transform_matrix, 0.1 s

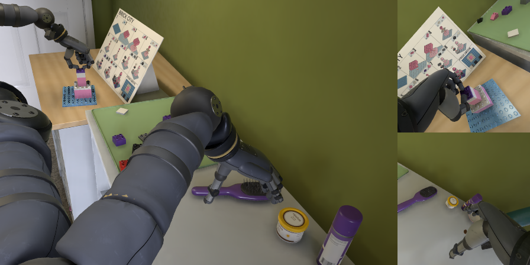R 369 -450 1050, 0 0 -100, 88 -48 0, 96, tips 15 -12 123, 21 106 124, 4 106 125, -13 107 122, -28 104 102. L 539 472 913, 0 0 -100, -89 45 0, 3, tips 17 -34 105, 18 -60 107, 6 -43 74, -10 -40 66, -21 -39 60. Base. Camera -37 -701 1492, 62 56 -56, 71 -70 9
right matrix: 0.476 0.879 0.004 0.369 0.879 -0.476 0.004 -0.450 0.006 0.002 -1.000 1.050; gripper: 0.096; thumb: 0.015 -0.012 0.123; index: 0.021 0.106 0.124; middle: 0.004 0.106 0.125; ring: -0.013 0.107 0.122; little: -0.028 0.104 0.102
left matrix: -0.452 -0.892 0.004 0.539 -0.892 0.452 -0.001 0.472 -0.001 -0.004 -1.000 0.913; gripper: 0.003; thumb: 0.017 -0.034 0.105; index: 0.018 -0.060 0.107; middle: 0.006 -0.043 0.074; ring: -0.010 -0.040 0.066; little: -0.021 -0.039 0.060
base: 0.000 0.000 0.000

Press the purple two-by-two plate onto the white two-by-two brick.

right matrix: 0.476 0.879 0.003 0.370 0.879 -0.476 0.004 -0.450 0.005 0.001 -1.000 1.051
left matrix: -0.454 -0.891 -0.005 0.538 -0.891 0.454 -0.001 0.472 0.003 0.004 -1.000 0.911; gripper: 0.004; thumb: 0.018 -0.033 0.107; index: 0.018 -0.062 0.108; middle: 0.006 -0.043 0.075; ring: -0.010 -0.040 0.067; little: -0.021 -0.039 0.059
